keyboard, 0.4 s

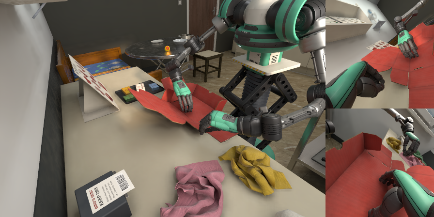R 81 481 766, -1 100 -1, 40 0 -91, 80, tips 15 -1 125, 21 95 126, 5 94 124, -12 96 122, -28 95 107. L 131 429 501, -48 81 32, 68 58 -45, 0, tips 15 -44 124, 21 -54 126, 4 -50 125, -12 -51 121, -27 -53 109. Base. Camera 1298, -4 54 84, 100 8 0

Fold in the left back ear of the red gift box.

R> x1 thumb 0 -2 0 index 1 1 0 middle 0 1 0 L> a28 f21 s4 i2 q4 j3
